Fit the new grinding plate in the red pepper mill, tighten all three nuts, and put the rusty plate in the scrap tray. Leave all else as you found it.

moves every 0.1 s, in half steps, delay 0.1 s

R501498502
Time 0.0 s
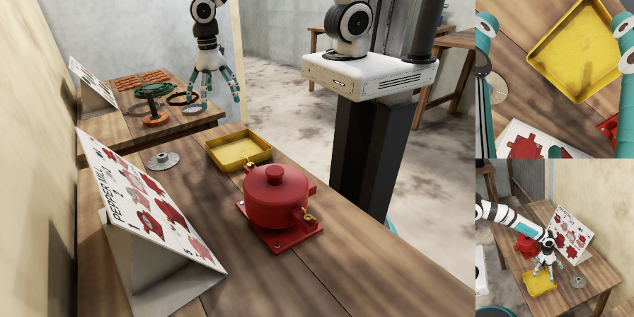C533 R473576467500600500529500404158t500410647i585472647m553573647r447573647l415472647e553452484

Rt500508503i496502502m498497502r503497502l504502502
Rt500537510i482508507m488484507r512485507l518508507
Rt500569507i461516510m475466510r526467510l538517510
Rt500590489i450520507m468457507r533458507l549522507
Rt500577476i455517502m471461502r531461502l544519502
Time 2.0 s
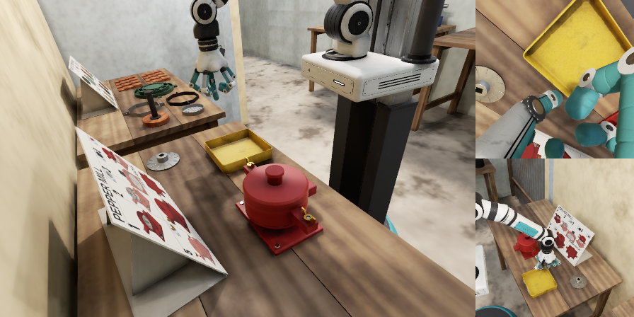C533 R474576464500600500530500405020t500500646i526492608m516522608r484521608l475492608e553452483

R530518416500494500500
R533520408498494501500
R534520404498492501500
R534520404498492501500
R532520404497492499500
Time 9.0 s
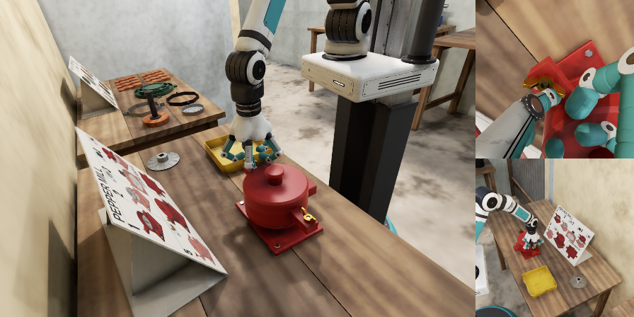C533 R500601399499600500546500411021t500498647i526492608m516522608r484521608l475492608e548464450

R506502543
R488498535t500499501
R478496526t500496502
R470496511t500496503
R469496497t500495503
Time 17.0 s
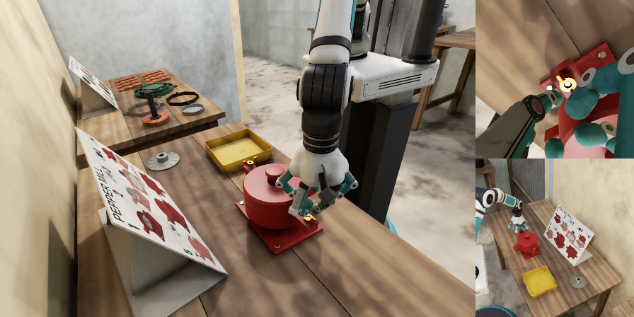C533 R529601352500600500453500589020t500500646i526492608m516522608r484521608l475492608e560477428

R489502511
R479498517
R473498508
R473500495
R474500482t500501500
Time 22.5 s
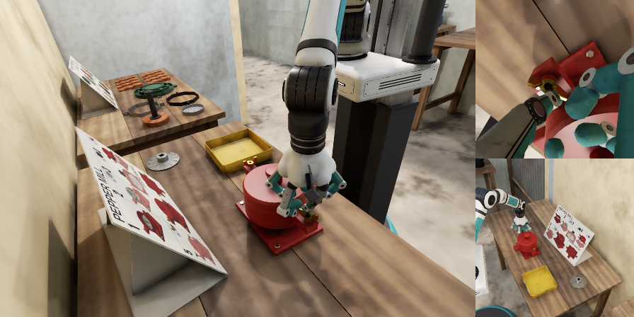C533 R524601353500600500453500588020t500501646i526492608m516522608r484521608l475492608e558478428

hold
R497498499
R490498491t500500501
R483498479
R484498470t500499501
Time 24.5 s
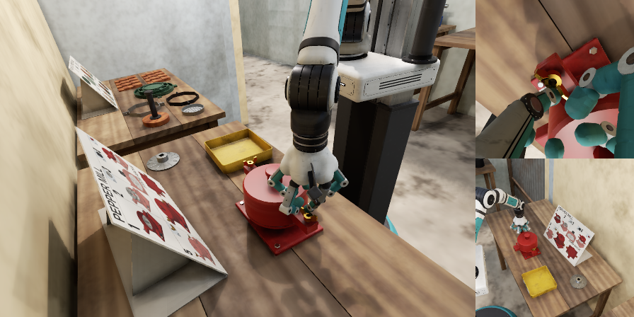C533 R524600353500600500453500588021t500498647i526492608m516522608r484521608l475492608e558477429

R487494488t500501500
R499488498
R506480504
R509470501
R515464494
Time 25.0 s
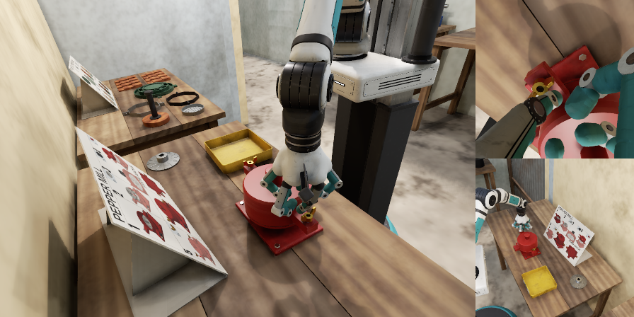C533 R522598351500600500453500589020t500500647i526492608m516522608r484521608l475492608e557478428

R520466490
R519474488
R515482490
R509490496
R504496500
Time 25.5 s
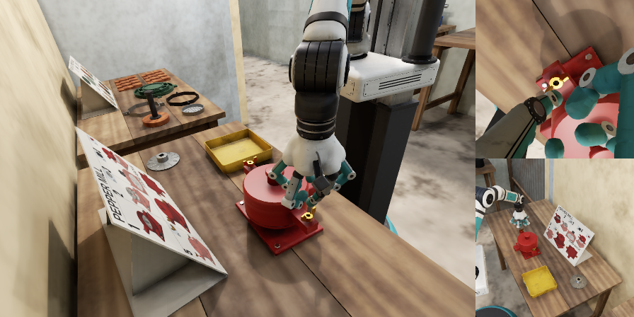C533 R526591348500600500453500589020t500500647i526492608m516522608r484521608l475492608e560476429

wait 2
Rt500499501i500500501l500500501
Rt500487505i503499511m502503511r498503511l496499511
Rt500457510i519494531m512516531r488517531l481494531
Rt500434506i544486538m527537538r473538538l456486538
Rt500427495i553483526m533545526r467545526l447483526
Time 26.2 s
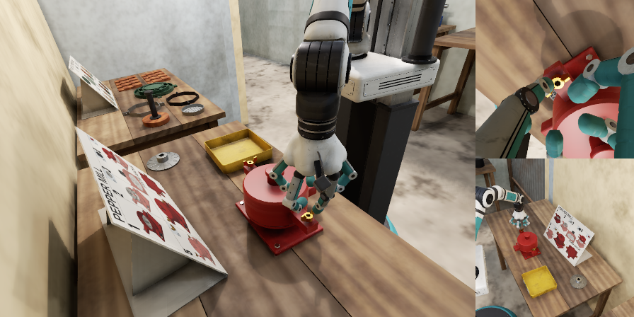C533 R526591348500600500453500589051t500473655i536489630m522530630r478530630l465489630e560476429

Ri538487509m523533509r477532509l462487509
Rt500474492i521493499m513518499r487518499l479493499
Rt500491496m505507498
hold
Rt500502499i499500499m500500499r501499499l501500499
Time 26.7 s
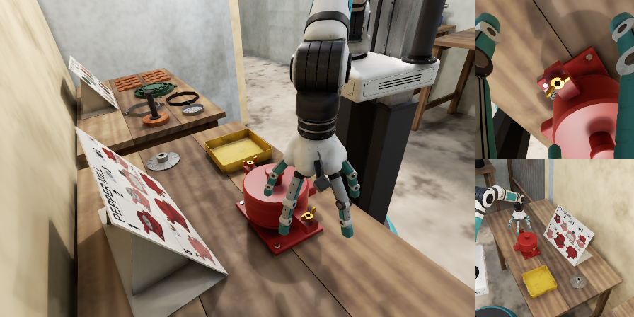C533 R526591348500600500453500589158t500410647i586472647m552572647r447572647l415472647e560476429

Rt500506500i495502500m497496500r503496500l505502500
Rt500509500i492502500m495493500r505493500l508503500
Rt500510500i491503500m494492500r506492500l509503500
Rt500509500i490503500m494492500r506492500l510503500
Rt500507499i490503499m494492499r506492499l510503499
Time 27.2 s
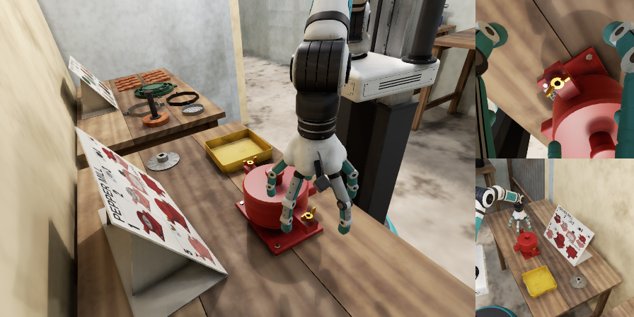C533 R526591348500600500453500589142t500421647i576475647m547564647r454564647l425476647e560476429

Rt500505499i491503499m494491499r506492499l510503499
Rt500505500i491503500m494491500r506491500l510503500
Rt500506500i490503500m494491500r506491500l510503500
Rt500508500i489504500m493491500r507491500l511503500
Rt500508500i489504500m493491500r507491500l511504500
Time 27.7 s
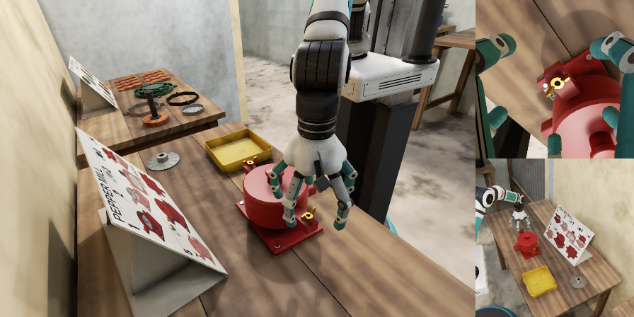C533 R526591348500600500453500589114t500431646i561480647m537551646r463551647l440480647e560476429

Rt500508500i489503500m493491500r507491500l511504500
Rt500508500i489503500m493490500r507490500l511504500
Rt500508500i489503500m493490500r507490500l511504500
Rt500509500i489504500m493490500r507490500l511504500
Rt500510500i489504500m493491500r507491500l512504500
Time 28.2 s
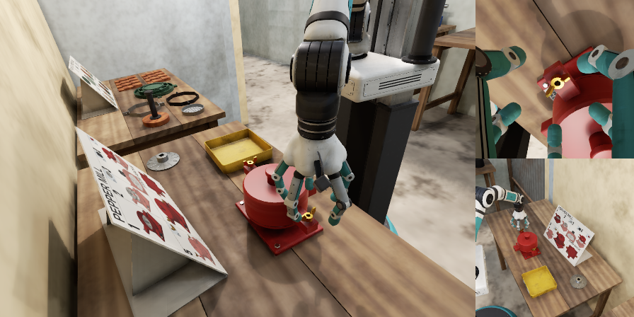C533 R526591348500600500453500589082t500444646i545485647m527537647r473537647l456486647e560476429

Rt500511500i489504500m493491500r507491500l512503500
Rt500511500i488504500m493491500r507490500l512503500
Rt500511500i489504500m494491500r506491500l507502500
Rt500511500i495502500m497496500r503496500l505502500
Rt500511500i495501500m498496500r502497500l504501500
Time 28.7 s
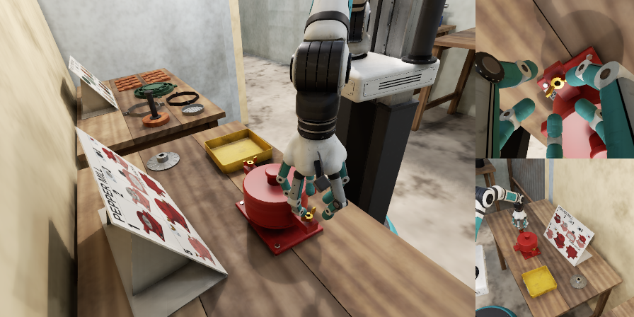C533 R526591348500600500453500589049t500461646i529491647m518524647r483524647l471490647e560476429

Rt500511500m499498500
Rt500506497i487504495m492489495r508490495l512504495
Rt500501500i499501500m499499500r501499500l501500500
Rt500501501
Rt500506498i494502497m496495497r504495497l506502497
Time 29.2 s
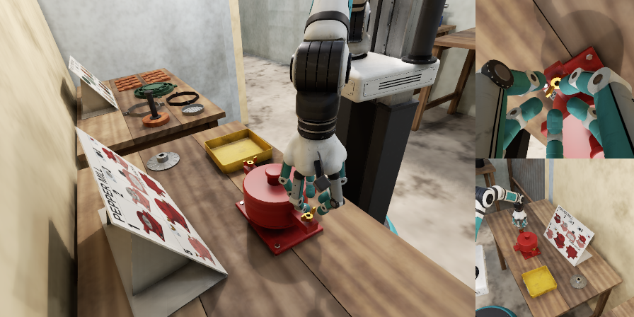C533 R526591348500600500453500589033t500471646i522493645m513518645r487518645l478493645e560476429

Rt500499501i503499501m502503501r498502501l497500501
R501498504500492500500t500501500i500500499m500500499r500500499l500501500
R503500503500484500500t500498502i506498502m504505502r496505502l494498502
R503508503500480500500
R503516503500478500500
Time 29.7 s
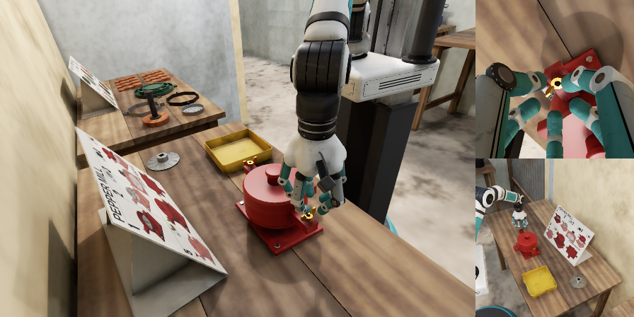C533 R526592348500600500447500585035t500473647i524492646m515520645r485520646l476492646e560476429

R501524502500486500500
R501530502498494501500
R501532504
R501526504500500500500
R501518502
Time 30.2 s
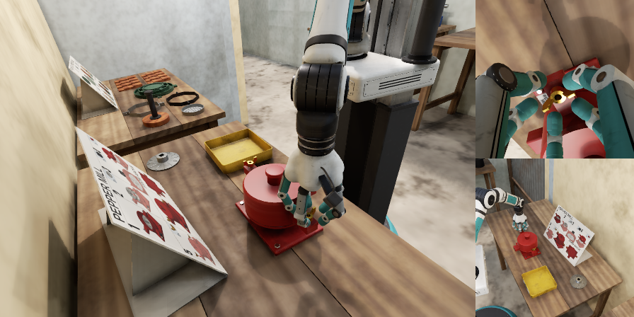C533 R526600348500600500439500579038t500473647i526492646m516522646r484522646l474491646e559479426

R501510502
R501504504
hold
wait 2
Rt500504499i497501500m498498500r502498500l503501500
Rt500506499i496501500m498497500r502497500l504502500
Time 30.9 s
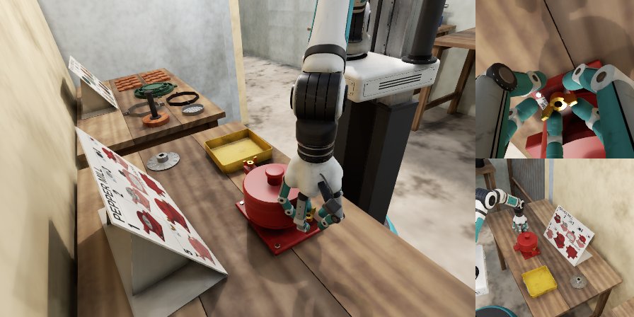C533 R526602348500600500439500579038t500473647i526492646m516522646r484522646l474491646e558480425

Rt500505500i496501500m497497500r503497500
Rt500504500i495501500m497497500r503496500l504502500
Rt500504500i495501500m497497500l505501500
Rt500504500i495502500m498497500r502496500
Rt500504500i495502500m498496500r503496500l505501500
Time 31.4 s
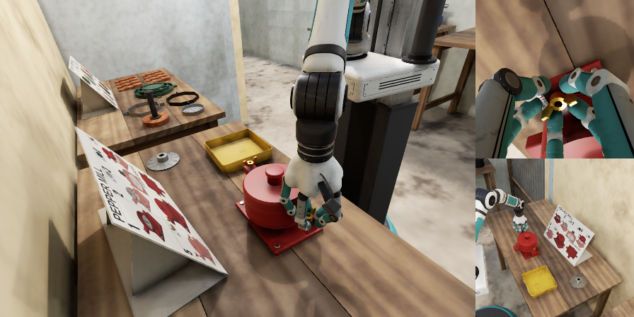C533 R526602348500600500439500579026t500480646i520493647m513518646r488517646l479494647e558480425

Rt500504500i495502500m498496500r503496500l505502500
Rt500504500i495502500m501500500r500500499l505502500
Rt500504501i495502500m500501500r500501500l505502500
Rt500504501i494502500l505502500
Rt500505500i494502500l506502500
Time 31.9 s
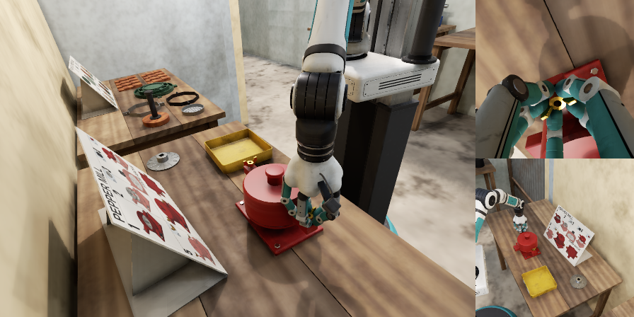C533 R526602348500600500439500579020t500486647i513496647m512516647r488516647l486495647e558480425

Rt500506499i499500499r500500499l504501499
R501498502t500507499l501500499
Ri497500498m499498499r501498499l503500498
Rt500506496i488503495m495492496r505492496l511502495
Rt500510492i481505490m491487492r510487492l517504490
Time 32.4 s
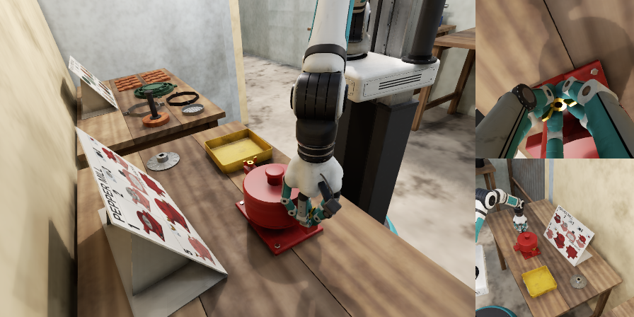C533 R526602348500600500439500579018t500491648i513497647m512517647r488517647l487497648e558480425

Rt500513490i478506486m488484489r512484489l522506486
R501492504i478506486r512485490
R501482504t500512492
R498468507500496500500l520505487
R490452512500488500500m488486490r512486490
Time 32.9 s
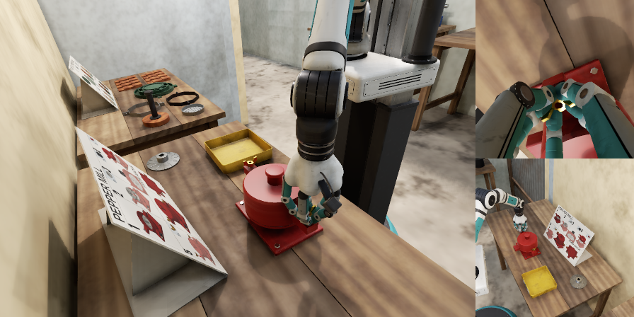C533 R526601348500600500439500579014t500492646i511498647m512515646r488515646l489498647e559480426

R476442526500472500500
R457440544500454500500
R443446558500442500500m488487490
R435456566500436500500
R433470571500434500500r513487490
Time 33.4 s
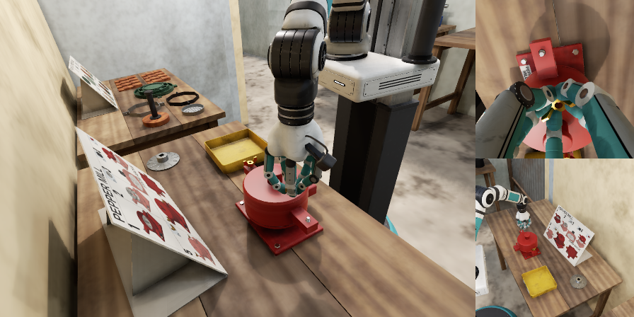C533 R517587357500600500417500555014t500492646i511497647m511515646r488515646l489498647e557471435

R430484574500432500500l521505487
R427498573500432500500
R429510572503432501500
R431524571503432501500
R432534569500432500500i478505486
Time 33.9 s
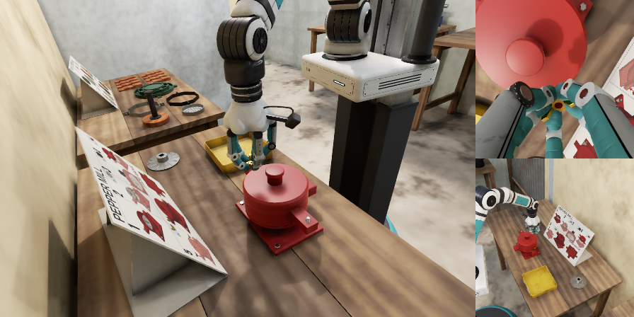C533 R498584376500600500400500494014t500492646i511497647m511515646r488515646l489498647e550467445

R432542569500432500500m488487491
R434544568501432502500
R437548565501432502500
R443552563500432500500
R451562551498434501500
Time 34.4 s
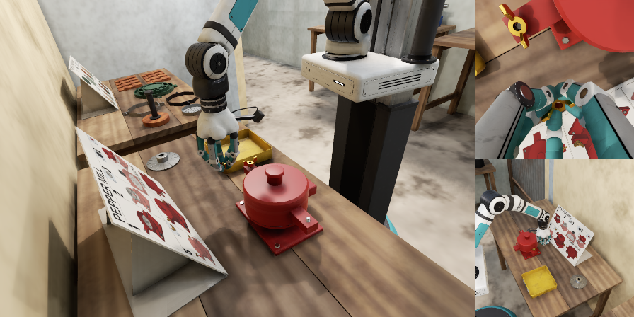C533 R479596395501600500424501435014t500492646i511497647m511515646r489515646l489498647e539471449

R467572536499436503500r514488491
R483574522501448502500
R492564512501464502500
R496552506499478503500r513487490
R501540504
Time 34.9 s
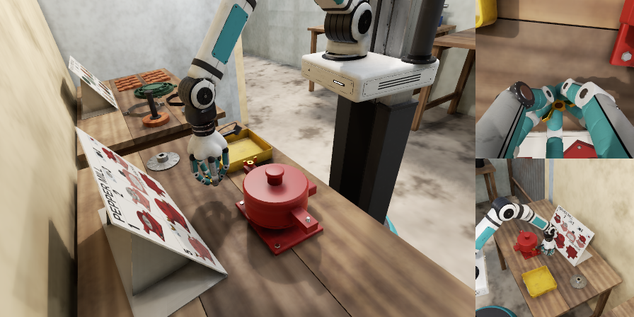C533 R470615403501600500466501406014t500492646i511497647m512515646r489515647l490498647e529481447

R503532501m487488491l521504487
R503528501500500500500
R501524502
R501516502i478506485r514487490l521504486
R501506502
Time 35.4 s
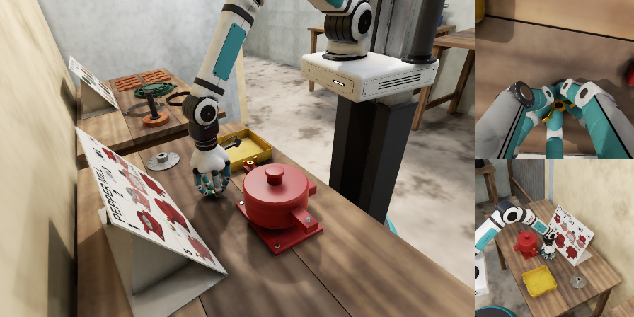C533 R470625403500600500470500404014t500492646i511497647m512515646r489515646l490498647e525487445

hold
Rt500512493
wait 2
R501500502500502500500t500506497i488503494m493494496r507494496l511502494
Rt500500499i499500500m500499500r500499500l501500500
Rt500499500i501500500m500501500r500501500l499500500
